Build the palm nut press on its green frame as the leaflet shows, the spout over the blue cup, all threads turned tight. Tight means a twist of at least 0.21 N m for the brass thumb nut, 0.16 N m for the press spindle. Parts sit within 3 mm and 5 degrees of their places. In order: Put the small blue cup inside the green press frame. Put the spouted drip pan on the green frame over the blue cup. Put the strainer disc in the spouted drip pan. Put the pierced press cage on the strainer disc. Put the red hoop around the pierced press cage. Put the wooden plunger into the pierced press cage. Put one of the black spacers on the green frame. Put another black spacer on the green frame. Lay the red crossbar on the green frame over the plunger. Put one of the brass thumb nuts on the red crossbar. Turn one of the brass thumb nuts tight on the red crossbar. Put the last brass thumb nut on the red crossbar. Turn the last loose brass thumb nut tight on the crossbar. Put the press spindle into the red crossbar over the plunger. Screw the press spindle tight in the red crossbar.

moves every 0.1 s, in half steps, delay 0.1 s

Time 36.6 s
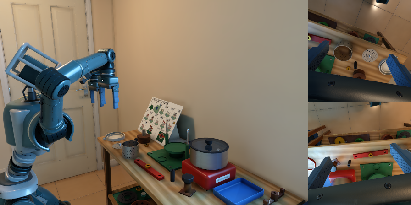C512 R450554503500600501437499578110e420520437 L419568573500600500437500578110e361528619

hold
R500496500 L500496500
R500484500e500484500 L500484500e500484500
R500468500e500466500 L500468500e500466500
R500454500e500456500 L500454500e500456500
R500448500e498454502 L500446500e500454498
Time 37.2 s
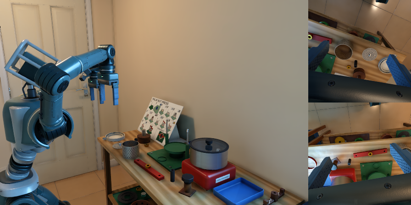C512 R450548503500600501437499578110e420514437 L419562573500600500437500578110e361522619

R500450500e498454502 L500448500e500454498
R500452500e500454500 L500452500e500454498
R500456500e500458500 L500458500e500458500
R500460500e500458500 L500460500e500458500
R500462500e500458500 L500462500e500460502
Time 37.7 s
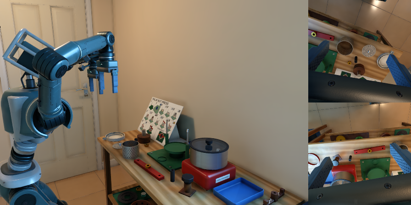C512 R450535503500600501437499578110e420503438 L419549573500600500437500578110e361510619

R500460500e502458500 L500462500e500458502
R500464500e502460498 L500466500e500458502
R500478500e501470496 L500478500e501470504
hold
hold
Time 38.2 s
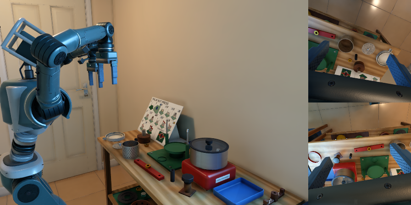C512 R450528503500600501437499578110e420494437 L419542573500600500437500578110e362502619

R500500500
hold
hold
hold
R498500502502502502500
R496500509507504505500
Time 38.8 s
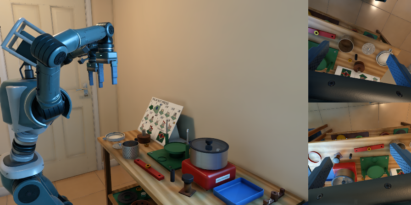C512 R450528503500600502438499578110e420494437 L419542573500600500437500578110e362502619

R491500516514508507500e496504493
R487500523521512510500e491506488
R482498529527518512500e488508484
R479494535532522517500e490512482
R478488542538526522500e489514480
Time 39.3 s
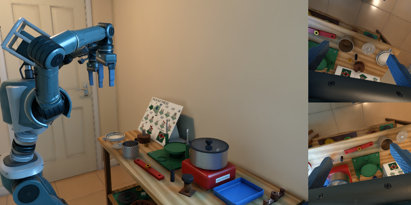C512 R446527510491597523450476583110e419496434 L419542573500600500437500578110e362502619

R478480548543530527500e489518478
R477468552546534533500e486520474
R479454554550538540500e486522474
R485438554555544547500e485526470
R495422550558546557500e487532468
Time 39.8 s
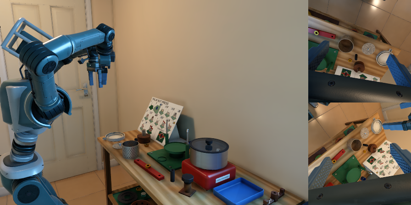C512 R441517524478571567493431572110e415502427 L419542573500600500437500578110e362502619

R505408540559548565500e487534468
R520398526561548575500e487538468
R539388512564548584500e487540468
R559388491564546595500e492542471
R580396472564542603500e492546471
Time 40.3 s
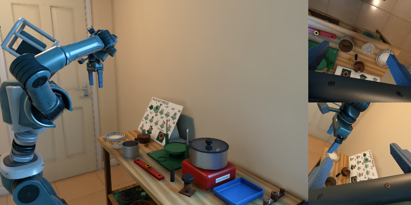C512 R449490528488507599570429514110e412511419 L419542573500600500437500578110e362502619

R598410452565538611500e494548473
R615436436565532619500e496550474
R623470426564526623500
R630508420563522629500
R628546423562516632500
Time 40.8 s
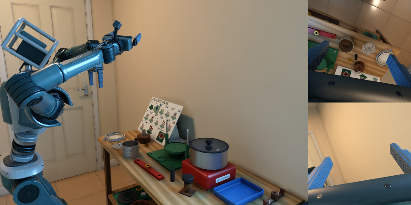C512 R480477510538461584590537476110e411524413 L419542573500600500437500578110e362502619

R625580427560514632500
R634604428557518627500
R644616419552526616500
R647628413550534608500e551538507
R632638412547538602500e549534510
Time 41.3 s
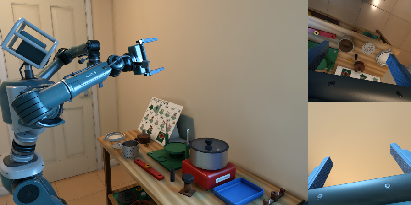C512 R515505489582493557502599510110e418535412 L419542573500600500437500578110e361502619

R609646417546542598500e550530514
R584652424543546593500e549528516
R561652433540548588500e545526517
R538648440535548583500e541522518
R519640449531550577500e541522520
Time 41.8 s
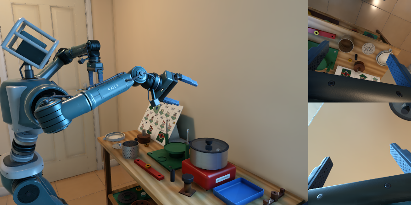C512 R535545470582548531444559558110e430543416 L419542573500600500437500578110e361502619

R503626456526550570500e537516520
R490614463520548565500e537516520
R479600468515546560500e531514520
R474586473510544555500e531512520
R470574476506540548500e527510519
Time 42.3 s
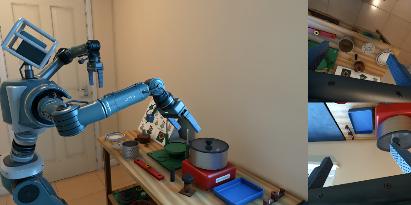C512 R532575461552584514455514588110e439546421 L419542573500600500437500578110e362502619

R471560480505536542500
R470548484502532536500
R473538490500528529500
R477528491499522523500
R484520491498516519500
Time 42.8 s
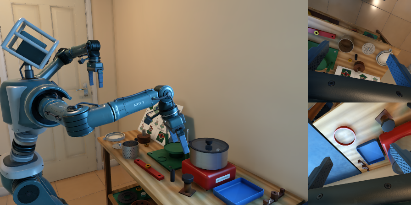C512 R525587457526596505479501598110e444548424 L419542573500600500437500578110e362502619

R489512494499512513500
R493508497499506506500
hold
hold
hold
B502500504
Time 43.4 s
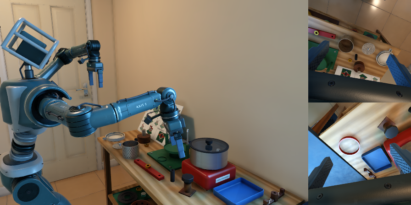C512 R523589457520598503484500599110e445549425 L419542573500600500437500578110e362502619

B506500513
B512500526
R501500504 B519500539
B525500550
B529500560
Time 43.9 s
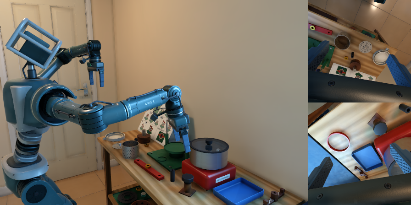C512 R532589476520598505475500597110e460549441 L419542583500600500430500572110e356502625

B532501568
B535501573
B536501576
B537501578
B536501577
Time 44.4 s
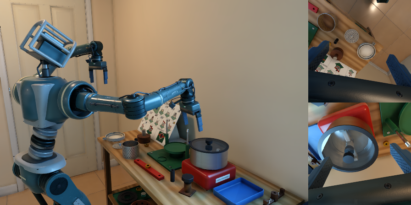C512 R551589538518598510451500587110e491549488 L413542612500600500414500551110e341502636

B534501572
B531501565
B527501556
B522500547
B517500535
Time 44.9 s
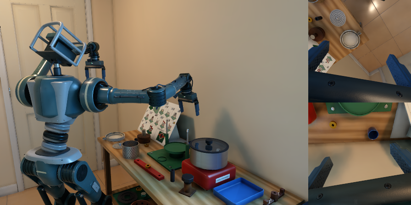C512 R552589599515598514431500573110e506549532 L401542637500600500404500529110e326502643

B511500522
hold
hold
hold
hold
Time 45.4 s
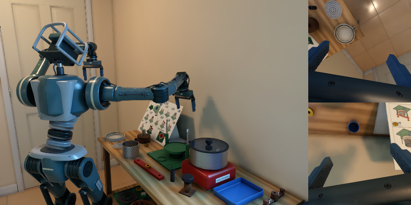C512 R551588612514598515428500569110e508549540 L398542641500600500403500524110e324502643

hold
R504522499500502500500
R509544496500506500500
R514568499500510500500
R513584503500512500462
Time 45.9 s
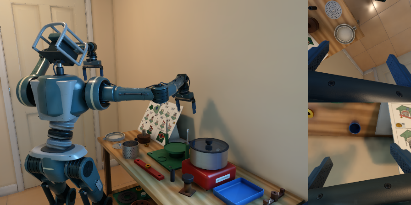C512 R552595611515598514430500571110e508549539 L398542641500600500403500524110e324502643

R514592507500514500500
R514594509500514500500
R515594511500514500500
R515596513500514502500
R515592513502514500500
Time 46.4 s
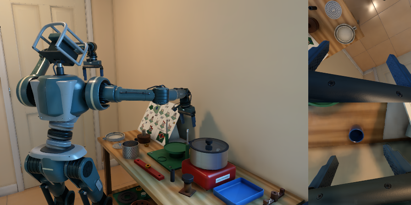C512 R556619614517598512440501580077e509554546 L398542641500600500403500524110e324502643

R515588511502514500500
R512574508500512500500
R510556506500508500500
R505530503
R500508500500502500500
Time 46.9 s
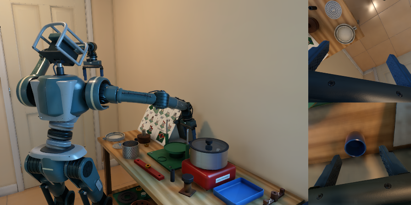C512 R560638616518598511448500585072e508561554 L398542641500600500403500524110e324502643

hold
R500500500
hold
R502502500
R507516494
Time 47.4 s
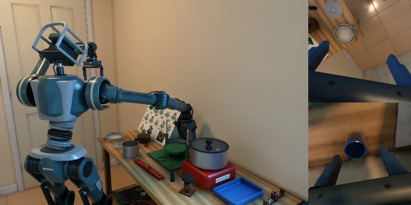C512 R560639616518598510449500586072e508561554 L398542641500600500403500524110e324502643

R512534489
R513550493
R510554500
R505538503
R504518501500500500493e499506515
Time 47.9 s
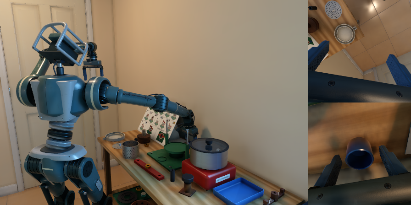C512 R563650615518598510448500586072e507566558 L398542641500600500403500524110e324502643

R502506502
R500502502
R500502500500500500493
hold
R500500500500500500493
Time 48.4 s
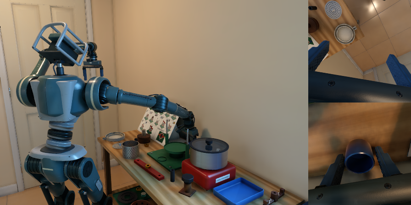C512 R563651615518598511449500586058e507566559 L398542641500600500403500524110e324502643

hold
R500500500500500500493
hold
R500500500500500500493
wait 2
R500476498500500500504
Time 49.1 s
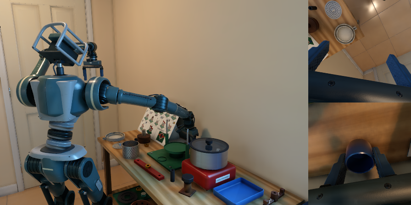C512 R563651615518598511449500586048e507566559 L398542641500600500403500524110e324502643

R497450497
R491424488500504498500
R480414476500508500500
R467414460500510500500
R456424448500510500500
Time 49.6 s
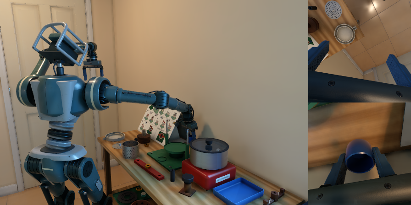C512 R560634611518598510452500588048e509555546 L398542641500600500403500524110e324502643

R446440440500512500500
R439452436500512502500
R432466431500510502500
R429476428500510502500e467450423
R427486428500512502500e464456430
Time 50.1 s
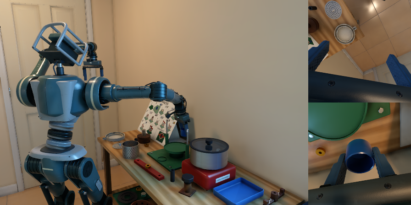C512 R544621595520598508461500592048e502541525 L398542641500600500403500524110e324502643

R425496430500512502500
R423506431500510502500
R421516431500510502500
R425526437500508502500
R428534444500506502500
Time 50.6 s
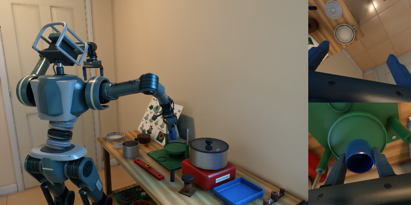C512 R524622576520598507470500596048e492530511 L398542641500600500403500524110e324502643

R444538459e484492483
R461536474
R481522488
R493508495
hold
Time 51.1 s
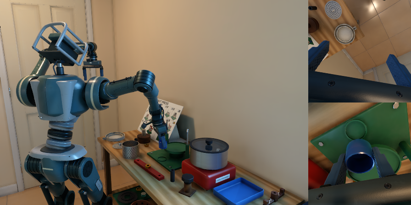C512 R513630568520598506472499596048e490529509 L398542641500600500403500524110e324502643

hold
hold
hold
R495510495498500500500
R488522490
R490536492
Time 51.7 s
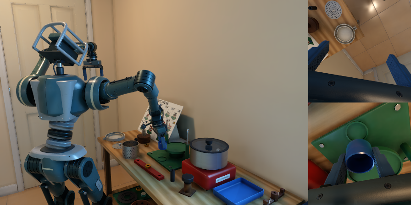C512 R512632567520598505472500596048e491529510 L398542641500600500403500524110e324502643

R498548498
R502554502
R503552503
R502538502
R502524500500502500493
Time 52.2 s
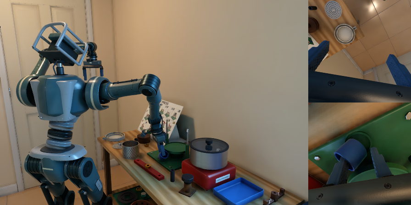C512 R512645567520598505472501596042e497535516 L398542641500600500403500524110e324502643

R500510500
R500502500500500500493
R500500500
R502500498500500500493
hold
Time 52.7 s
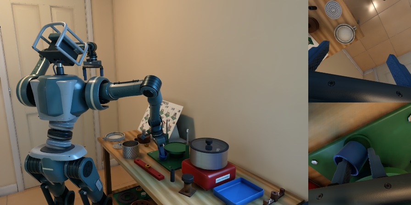C512 R512646568520598506472500596026e497536516 L398542641500600500403500524110e324502643

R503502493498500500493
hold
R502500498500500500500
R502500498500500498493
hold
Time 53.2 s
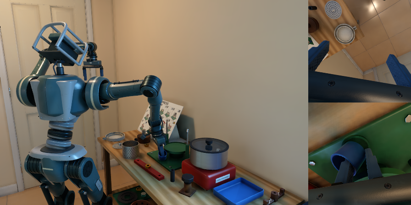C512 R512646568519598507472499596016e497536516 L398542641500600500403500524110e324502643

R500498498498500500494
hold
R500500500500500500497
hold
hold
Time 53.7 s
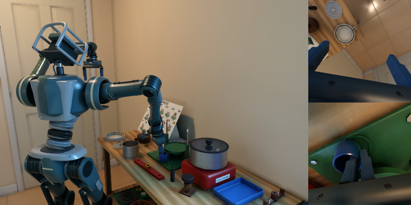C512 R512646568519598506472500596006e497536516 L398542641500600500403500524110e324502643

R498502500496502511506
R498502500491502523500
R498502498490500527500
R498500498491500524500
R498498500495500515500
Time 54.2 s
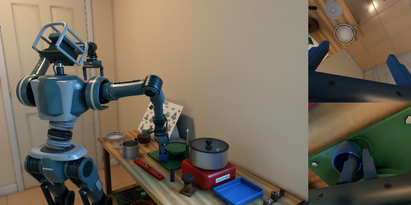C512 R511646568502600500473501596012e499536519 L398542641500600500403500524110e324502643

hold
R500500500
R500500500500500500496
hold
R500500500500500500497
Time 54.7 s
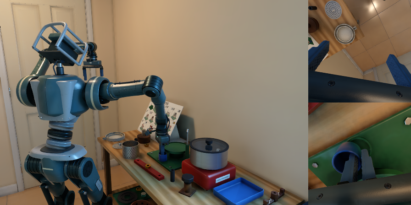C512 R511646568500600499473500596007e499536519 L398542641500600500403500524110e324502643

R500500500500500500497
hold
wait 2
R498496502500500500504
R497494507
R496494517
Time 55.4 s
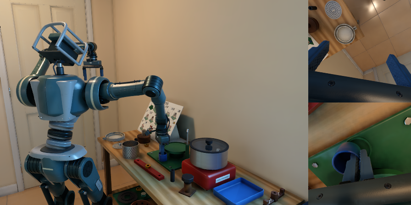C512 R511645569499600500473500596005e499536519 L398542641500600500403500524110e324502643

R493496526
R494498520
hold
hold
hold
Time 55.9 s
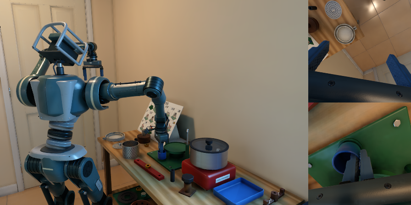C512 R510645572499600500473500596005e500537521 L398542641500600500403500524110e324502643

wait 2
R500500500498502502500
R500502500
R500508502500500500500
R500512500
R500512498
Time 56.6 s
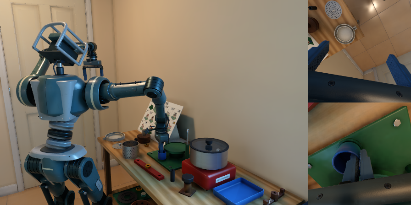C512 R510646573499600499473500596005e501538522 L398542641500600500403500524110e324502643

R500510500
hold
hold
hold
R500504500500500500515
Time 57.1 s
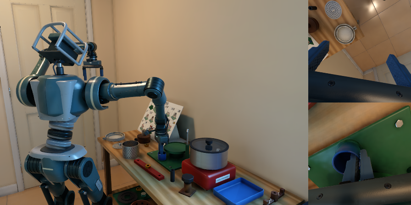C512 R510647572499600499473501596005e501539522 L398542641500600500403500524110e324502643

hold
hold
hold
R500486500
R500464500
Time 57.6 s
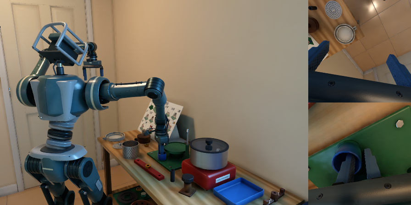C512 R510647572499600499473501596020e501538522 L398542641500600500403500524110e324502643

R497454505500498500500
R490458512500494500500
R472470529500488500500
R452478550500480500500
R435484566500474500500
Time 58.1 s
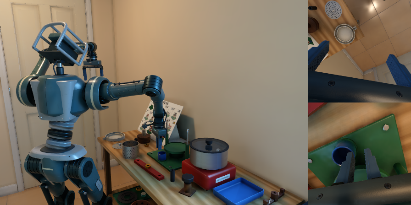C512 R504637579499600499465501594020e500537521 L398542641500600500403500524110e324502643

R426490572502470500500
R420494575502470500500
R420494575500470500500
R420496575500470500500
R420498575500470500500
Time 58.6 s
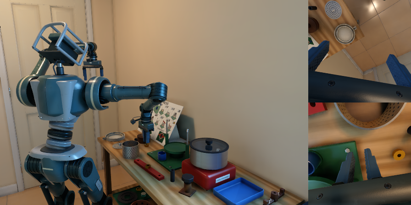C512 R483635598500600499440501580020e507549536 L398542641500600500403500524110e324502643

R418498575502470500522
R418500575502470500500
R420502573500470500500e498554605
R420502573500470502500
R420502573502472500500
